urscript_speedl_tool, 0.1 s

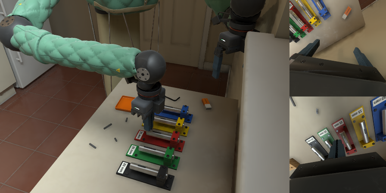R 10 522 559, 0 100 0, 57 0 82, 4. L 267 378 656, 0 100 0, 90 0 43, 110. Camera 1404, 0 59 81, 100 0 0

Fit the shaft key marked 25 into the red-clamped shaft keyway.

speedl(in_tool([-0.041, 0.064, 0.062, -0.03, -0.05, -0.69]), a=5) # right
rq_move(255) # right
speedl(in_tool([0.001, 0.006, -0.001, 0.00, 0.00, 0.00]), a=5) # left
rq_move(0) # left
